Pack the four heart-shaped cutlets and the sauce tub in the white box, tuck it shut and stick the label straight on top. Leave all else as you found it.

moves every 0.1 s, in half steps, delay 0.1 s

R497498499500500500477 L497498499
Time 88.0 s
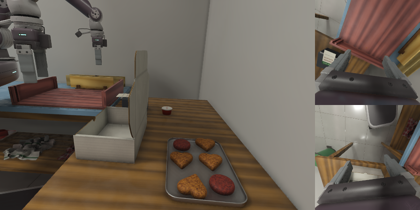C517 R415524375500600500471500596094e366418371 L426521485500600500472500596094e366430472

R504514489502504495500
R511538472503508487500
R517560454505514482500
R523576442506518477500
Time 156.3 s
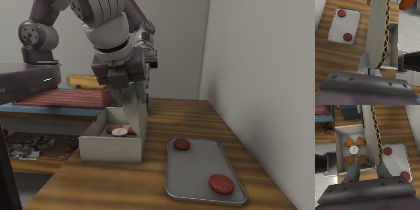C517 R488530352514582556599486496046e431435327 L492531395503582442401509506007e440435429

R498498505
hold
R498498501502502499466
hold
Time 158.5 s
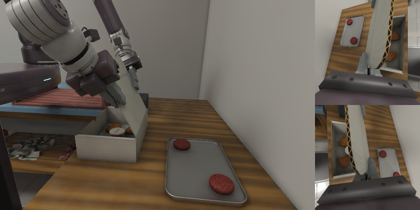C517 R480533354542572555588453495009e418434329 L484534396534573440412547506009e426433430

R478518504501502466500e482528500 L477516498497500468500e486516498
R478520504502502468500 L477518498497500466500
R482518504502502472500e506526495 L483518497498500470500
R487514504501502479500 L488512499499498480500
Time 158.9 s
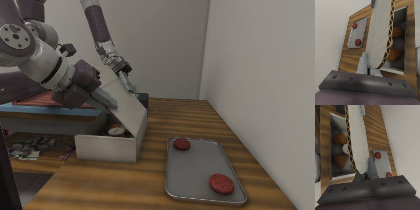C517 R475536355559560554574432496009e413439329 L479537396551561439426567505009e422438431

R492510502503502487533 L493508499499498489500
L495504498499500494500
R498502492 L496502497500500496500
R498498479
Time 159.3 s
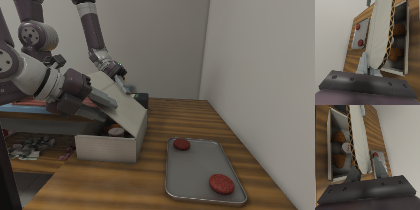C517 R473539355565554554566425495042e414443328 L477539396557555439434575505008e421442431

R498496459
R499494440
R499486445499502503518
R497474466497502513500
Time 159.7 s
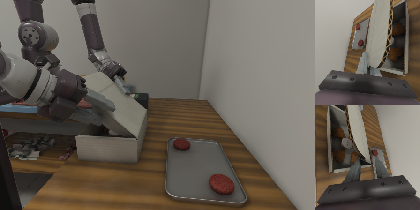C517 R473538346565553554566425495042e414443323 L477539396558555439434575505008e421442431

R494462487495502522500
R492454497495502527500
R492452502495502531500
R492454506494502534500
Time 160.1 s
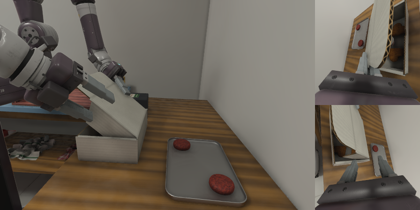C517 R472531342558563552575434495060e409433323 L477539396558555439434575505008e421442431

R495454521494502534500
R495454540496502533500
R497458562496502533500
R499470579494502534500
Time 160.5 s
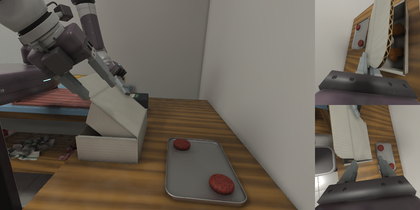C517 R470521346541577548589455495060e405423329 L477539396558555440434575505008e421442431

R498482590494502534500
R495490594496502533500
R492498582498502528500
R488504562499500521500
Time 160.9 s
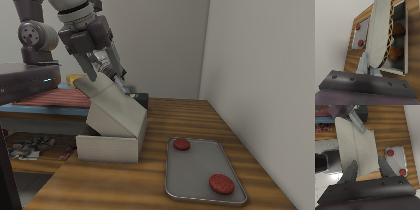C517 R470517364522587544598478495060e408419336 L477539396558555440434575505008e421442430

R488506539500500513500
R492504520501500506500
R496502506
hold
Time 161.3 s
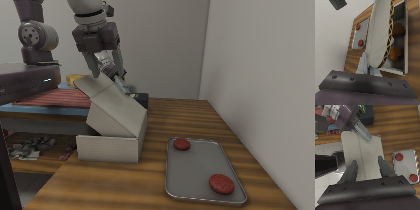C517 R469518373512590543599489494060e412420340 L477539396558555439434575505008e421442431

R498498501
hold
hold
R492508497
R487518495500498500500
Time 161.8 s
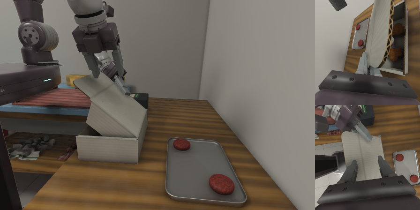C517 R469518373512589543599489495060e412420340 L477539396558555439434575505008e421442431

R483522497
R484524499e511502504
R487526500e513504505
R489528501e516508505
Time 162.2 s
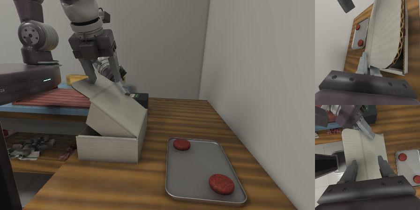C517 R466523373512589543599489495060e413421340 L477540396558555440434575505008e421443431

R487530500e515510504
R487532500
R493532499
R502530499 L498498501498500505508
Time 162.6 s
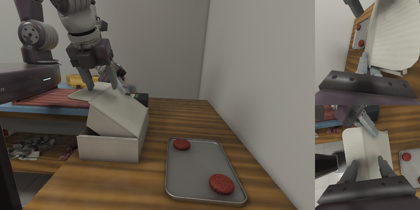C517 R464528373512589544599490495060e416422341 L477540396559553439436577505009e422443431

R508528498
R515526499
R521522498
R521516497500500500500
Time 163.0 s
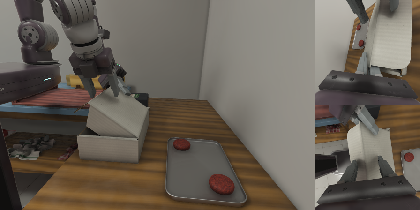C517 R466533373511589544599490495060e420425341 L477540396559553439435576505009e422443431

R504506500500500504500
R487494500499500512500 L495496498499502503533
R480488501500500518500 L496496500
R482486500500500518500 L497498504500500500500
